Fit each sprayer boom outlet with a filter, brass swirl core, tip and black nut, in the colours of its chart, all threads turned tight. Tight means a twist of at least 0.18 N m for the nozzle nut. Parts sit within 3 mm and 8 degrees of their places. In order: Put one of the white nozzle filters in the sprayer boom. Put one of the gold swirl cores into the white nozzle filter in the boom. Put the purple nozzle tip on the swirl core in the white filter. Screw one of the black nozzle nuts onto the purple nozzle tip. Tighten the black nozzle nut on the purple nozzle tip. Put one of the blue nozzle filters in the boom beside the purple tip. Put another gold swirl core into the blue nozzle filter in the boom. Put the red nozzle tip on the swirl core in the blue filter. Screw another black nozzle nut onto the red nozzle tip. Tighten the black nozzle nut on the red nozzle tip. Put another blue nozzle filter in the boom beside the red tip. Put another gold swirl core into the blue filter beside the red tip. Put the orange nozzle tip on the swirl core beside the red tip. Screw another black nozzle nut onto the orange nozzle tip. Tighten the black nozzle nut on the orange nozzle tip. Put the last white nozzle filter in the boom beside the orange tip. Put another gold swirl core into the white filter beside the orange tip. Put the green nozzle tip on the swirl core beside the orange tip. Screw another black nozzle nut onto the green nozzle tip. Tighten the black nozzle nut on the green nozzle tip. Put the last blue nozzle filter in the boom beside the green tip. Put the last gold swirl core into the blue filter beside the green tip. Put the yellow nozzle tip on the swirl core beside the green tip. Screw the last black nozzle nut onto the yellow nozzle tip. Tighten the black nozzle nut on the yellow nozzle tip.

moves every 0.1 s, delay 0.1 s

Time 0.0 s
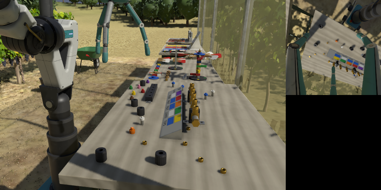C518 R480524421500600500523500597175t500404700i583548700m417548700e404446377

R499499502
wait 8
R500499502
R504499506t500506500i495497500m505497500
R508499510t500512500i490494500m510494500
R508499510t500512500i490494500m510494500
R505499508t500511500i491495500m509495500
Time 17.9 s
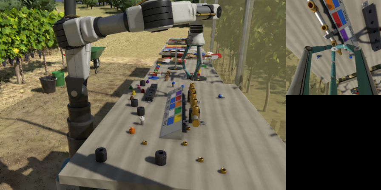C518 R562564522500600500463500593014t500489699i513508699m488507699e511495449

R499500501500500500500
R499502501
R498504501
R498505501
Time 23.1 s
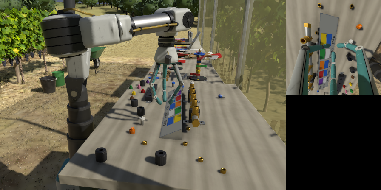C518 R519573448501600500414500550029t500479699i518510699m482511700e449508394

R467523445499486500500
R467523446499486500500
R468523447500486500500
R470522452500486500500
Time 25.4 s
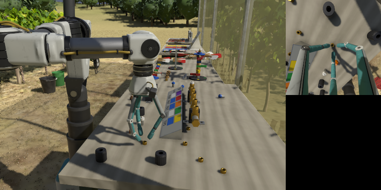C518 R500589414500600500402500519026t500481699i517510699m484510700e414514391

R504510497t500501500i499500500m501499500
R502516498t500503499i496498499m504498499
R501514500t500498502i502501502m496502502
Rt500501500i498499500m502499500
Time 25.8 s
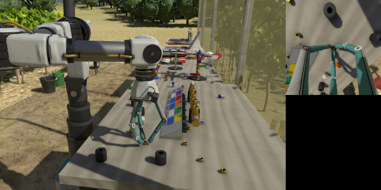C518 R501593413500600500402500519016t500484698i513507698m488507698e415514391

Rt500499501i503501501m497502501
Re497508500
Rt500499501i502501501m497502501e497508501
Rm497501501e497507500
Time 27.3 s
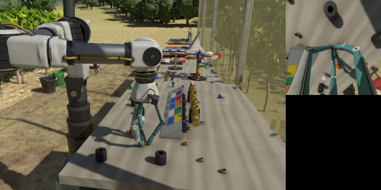C518 R501594413500600500402500518011t500489700i511506700m489507700e415515391

R499498501t500510496i487493495m513493495e498504499
R499490501500499500500t500509497i488494496m512494496e498504499
R501480503500498500500t500507498i489495496m510494496e500502501
R507474516500494500500t500506498i490495496m510494496e510498499
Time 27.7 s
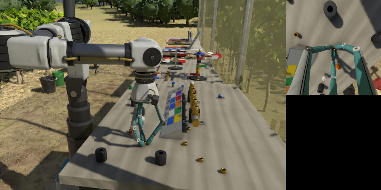C518 R501594413500600500402500518009t500490698i510506699m490506699e415516391

R515474531500490500500m509495496e524495498
R523478546499485500500t500505499i491495497m509495497
R529481554499482500500m509496497
R531483559500480500500
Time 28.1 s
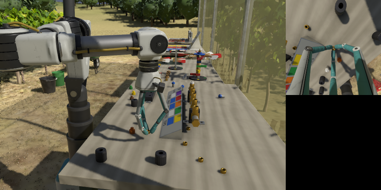C518 R505586420500600500400500508010t500490699i510506699m489506699e422515390

R531484561500480500500
R531485561501479500500
R532485561501479500500i491496497e560487512
R532485561501479500500e561486517
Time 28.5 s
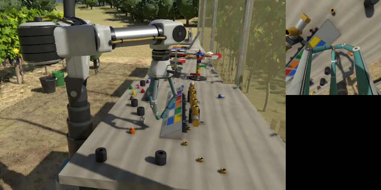C518 R514582437500600499401500489010t500490699i510506699m489506699e441511392

R532485561500480499500e561485521
R531486561500480499500e560486525
R531486561500480499500
R531486561500480500500
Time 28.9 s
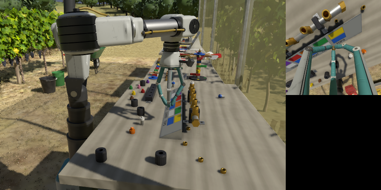C518 R525577456500600500406500466010t500490699i510506699m489506699e462506398

R532486560500479500500
R532486561501479500500
R531486561501479499500
R531487561501480499500e547489544
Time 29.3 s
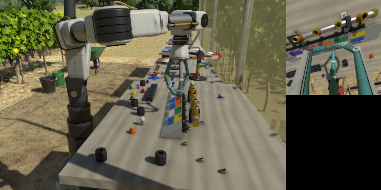C518 R536573476499600499417499445010t500490699i510506699m489506699e482502410

R531487561500480499500
R532487561500480499500
R531488561500479499500
R531488560501479500500
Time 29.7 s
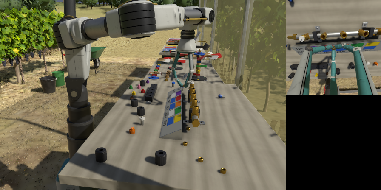C518 R548568498500600500434499425010t500490699i510506699m489506699e497498426

R529489558501480500500
R525491550500480499500
R520493540500481499500
R512495525500486499500
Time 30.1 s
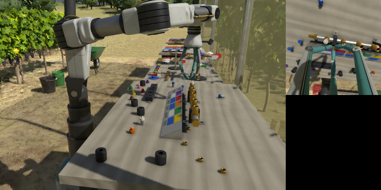C518 R558565516499600500453499412010t500490699i510506699m489506699e509497443

hold
hold
hold
hold
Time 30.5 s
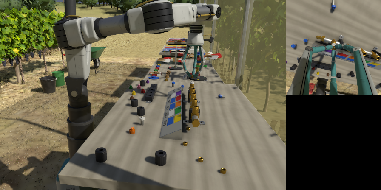C518 R562564522500600500464500407010t500490699i510506699m489506699e511497449

hold
R499501501
R499503501
R500506501
R500506501
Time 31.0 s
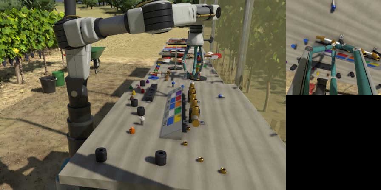C518 R562565522500600500464500407010t500490699i510506699m489506699e511497449

R499507501
R499506501
R499507501
R499506501
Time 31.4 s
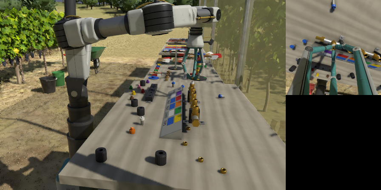C518 R562567522500600500464500407010t500490699i510506699m489506699e512498449

R499507501
R499506501
R499506501
hold
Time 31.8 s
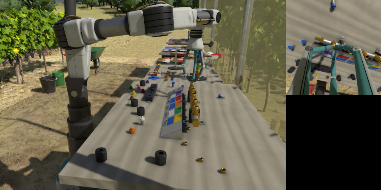C518 R562570522500600500464500407010t500490699i510506699m489506699e512500449

hold
hold
R499500501500499500500t500503499i494498498m506498498
R499500501500498500500t500501500i498499500m501499500
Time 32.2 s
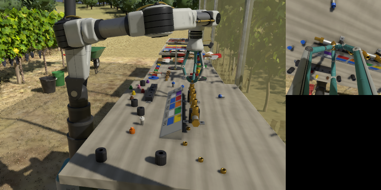C518 R562571522500600500464500407010t500490699i510506699m489506699e512500449

Rt500499500i501500500m499500500
Rt500498500i501501500m499501500
Rt500498500i502501500m498501500
Rt500497500i502501500m498502500
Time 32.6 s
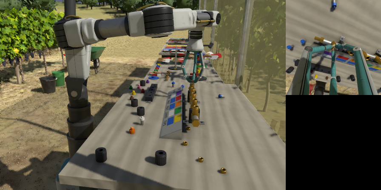C518 R562571522500600500465500406013t500488699i512507699m488507699e512500449

Rt500493500i506503500m494504500
Rt500487500i510506500m490506500
Rt500488500i509506500
Ri506504500
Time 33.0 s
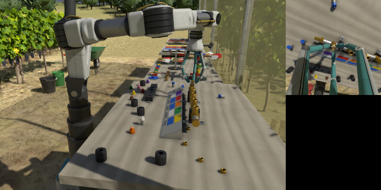C518 R562571522500600500465500406032t500478699i519511700m480512699e512500449

hold
R498493501
R498484501
R493480508500498499500
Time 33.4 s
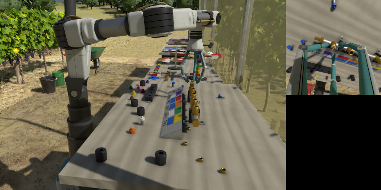C518 R562570522500600500465500406041t500473699i523514700m477514699e512500449

R485483522500492499500
R475491537500485500500e505493516
R468499548500480500500
R464504553500477500500
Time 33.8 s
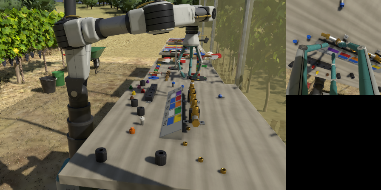C518 R557566529500600500475500403041t500473699i523514700m477514699e512497451

R462507555500475500500
R462509555500475500500
R462510556500475500500
R462511556500475500500
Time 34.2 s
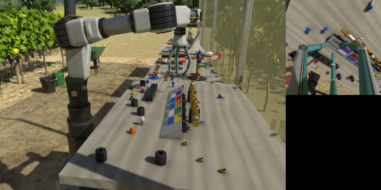C518 R545568547501600500502500400041t500473699i523514700m477514699e516497462

R462511556500475500500
R462511556500475500500
R462512555500475500500
R462513555500475500500
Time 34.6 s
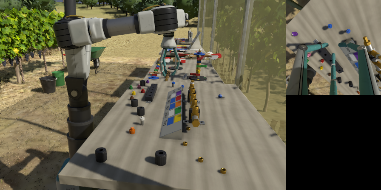C518 R535572563501600500527500404041t500473699i523514700m477514699e519499476

R462514555500474500500
R462514555500474500500
R463515555500475500500
R463517554501475500500
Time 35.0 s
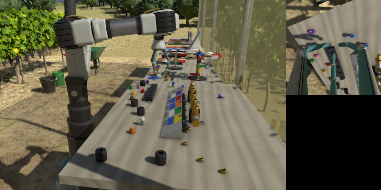C518 R523576581501600499553499415041t500473699i523514700m477514699e520502492

R464518553501475500500
R468519546501475500500
R474519537500475500500
R482516525500479500500
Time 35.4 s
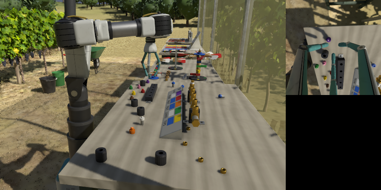C518 R510583599500600500577500437041t500473699i523514700m477514699e517505509

hold
hold
hold
hold
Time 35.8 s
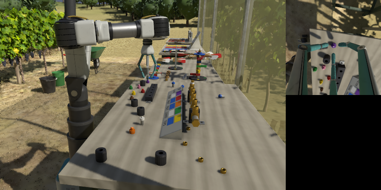C518 R507586604500600500586500449041t500473699i523514700m477514699e516508516

hold
hold
hold
R499500500
R499500499
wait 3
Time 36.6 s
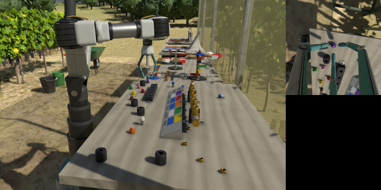C518 R507587604500600500586500449041t500473699i523514700m477514699e516508515

hold
R499512501t500505500i496497500m504497500
R500522501
R500522501i496497500m504497500
R501513501t500505500i495497500m504498500
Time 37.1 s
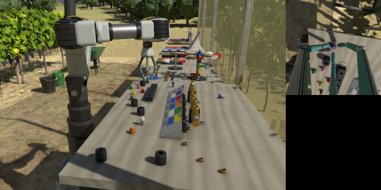C518 R507591604500600500586500449032t500478699i520511700m480511699e516510516

Rm504498500
Rt500505500i495498500m504498500
Rt500505500i495498500m504498500
Ri496498500m504498500
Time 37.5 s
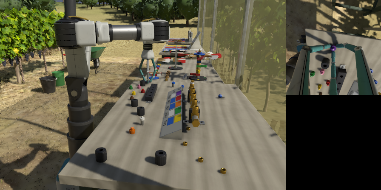C518 R508593604500600500586500449022t500483699i515509700m485509699e516512516

Rt500505500i496497500m504498500
Rt500502499i497498499m503498499
Rt500506498i492495497m507495497
Rt500509496i486492494m513492495
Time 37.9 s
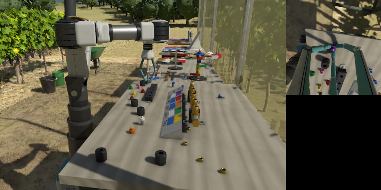C518 R508593604500600500586500449018t500485700i513508700m486508700e516512516

R499494501m512493495
R498485501t500505498i492495497m507496497
R503476494i493495497
R511473481t500504499i494495498m507497498
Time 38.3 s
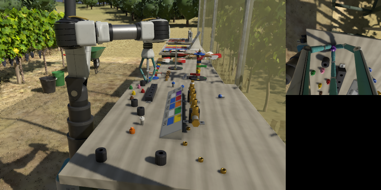C518 R508592604500600500586500449016t500486699i512508699m487507699e516511516

R521472468500501500500i494496498m507497498
R528474456m506497498
R532476450500502501500
R534478448
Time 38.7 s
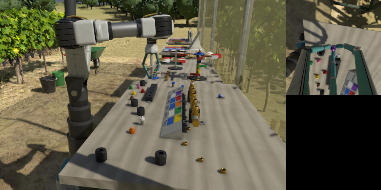C518 R515582593500600500585500448017t500485699i512507700m487508699e518506507

R534479447500502500500e504489448
R534480446499502500500e501488448
R534480446499502500500t500504499
R535480446499502500500
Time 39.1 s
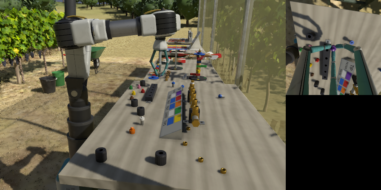C518 R526576576500600500584500446017t500485699i512507700m487508699e520503489

R535481447500502500500
R535482447499502500500
R535482447499502500500
R535483447499502500500
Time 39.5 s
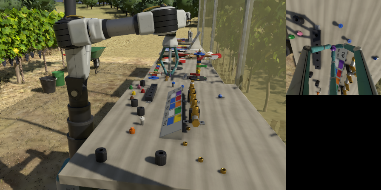C518 R538570558500600500583500444017t500485699i512507700m487508699e519500473

R535484446499502500500
R535485446500502500500
R535486446500502499500
R534488447499502499500
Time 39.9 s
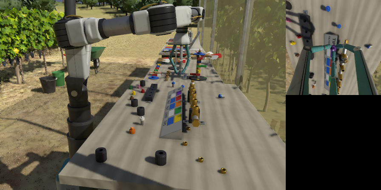C518 R548566542499600500582500443017t500485699i512507700m487508699e516499460

R531492452499502499500
R525497462499502500500
R517501474499502500500
R509502486
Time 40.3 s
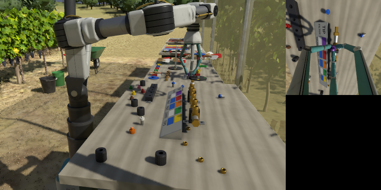C518 R559563526500600500581500441017t500485699i512507700m487508699e512498451

hold
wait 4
R499498502
R499498503501500500500
hold
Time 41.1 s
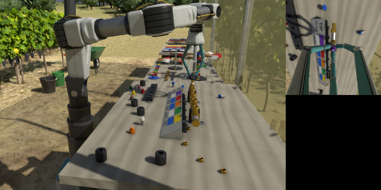C518 R562564522500600499580500440017t500485699i512507700m487508699e512499449

hold
R498499501m505496498
hold
hold
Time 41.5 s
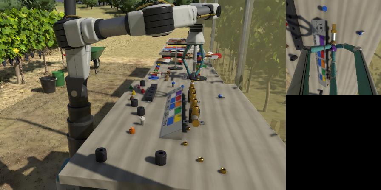C518 R562563523500600500580500440017t500485699i512507700m487507699e512499449

hold
R499501501
R500504500
R500506500
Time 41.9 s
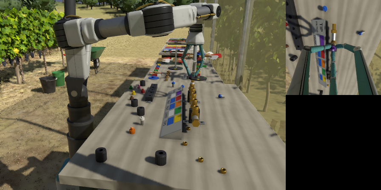C518 R562564523500600500580500440017t500485699i512507700m486507699e512499449

R500507500
R499506501
R499506501
R499506501
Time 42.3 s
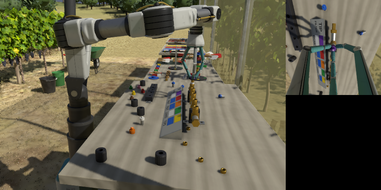C518 R562566522500600500580500440017t500485699i512507700m486507699e512500449

R499507501e500502499
R499506501
R499506501
R498506501
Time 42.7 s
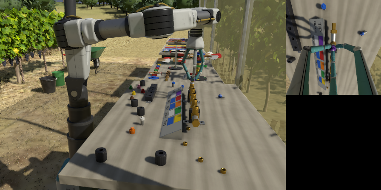C518 R562569522500600500580500440017t500485699i512507700m486507699e512501449

R498505501m506498498
hold
hold
hold
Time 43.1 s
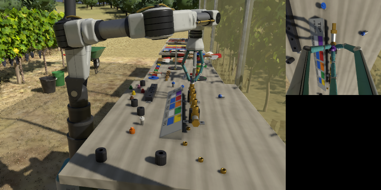C518 R562570522500600500580500440017t500485699i512507700m487507699e512502449

hold
hold
R499500500
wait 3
Rt500505499i492495497m506496498
Rt500506499m507496498
Rt500505499
Rt500502499i496498499m503498499
R499499501500499500500t500499500i501500500m500501500
Rt500499500i501501500m499501500
Rt500498500i502501500m498501500
